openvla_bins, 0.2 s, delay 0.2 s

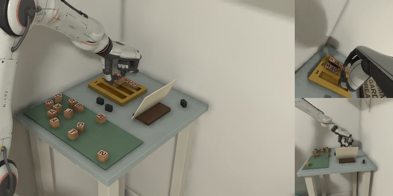R -97 -70 1383, 2 76 65, 68 -49 55, 7, tips 24 46 155, 25 86 157, 9 64 89, -14 60 80, -31 59 73. Camera 769, 6 -83 -55

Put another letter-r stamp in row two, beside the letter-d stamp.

128 133 131 128 128 128 0 128 128 128 128 128 128 128 128 128 128 128 128 128 128 128
